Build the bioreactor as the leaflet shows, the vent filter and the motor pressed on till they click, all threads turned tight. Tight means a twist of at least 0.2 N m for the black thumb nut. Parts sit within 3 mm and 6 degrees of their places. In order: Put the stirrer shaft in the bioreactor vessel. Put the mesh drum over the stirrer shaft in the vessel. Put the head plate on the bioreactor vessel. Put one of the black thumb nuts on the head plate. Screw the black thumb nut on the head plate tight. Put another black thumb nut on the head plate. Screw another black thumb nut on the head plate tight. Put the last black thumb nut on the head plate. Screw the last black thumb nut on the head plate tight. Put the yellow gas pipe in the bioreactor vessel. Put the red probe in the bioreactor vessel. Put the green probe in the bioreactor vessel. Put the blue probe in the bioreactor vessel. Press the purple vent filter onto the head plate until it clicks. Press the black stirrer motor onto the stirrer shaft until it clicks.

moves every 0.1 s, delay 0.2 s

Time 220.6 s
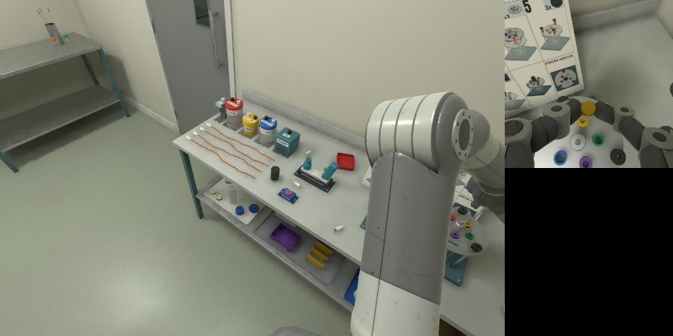C544 R677653363562574524542493410010t500481674i530598675m500514676r470598675e552553318

R500534499
R500531499
R499524500
R499516500
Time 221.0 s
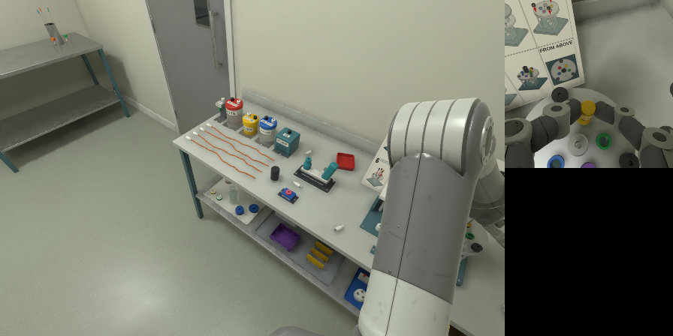C544 R677669363563574524542493410010t500481674i530598675m500514676r470598675e563555317

R500509500
R500505500
hold
hold
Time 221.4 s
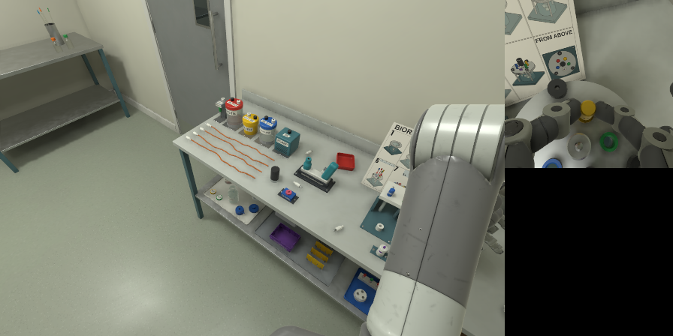C544 R677674363563574524542493410010t500481674i530598675m500514676r470598675e568555316

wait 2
Rt500517493m500473487
R500499500t500499500m500499500
R500498500t500499500m500501500
R500497500t500498500m500502500
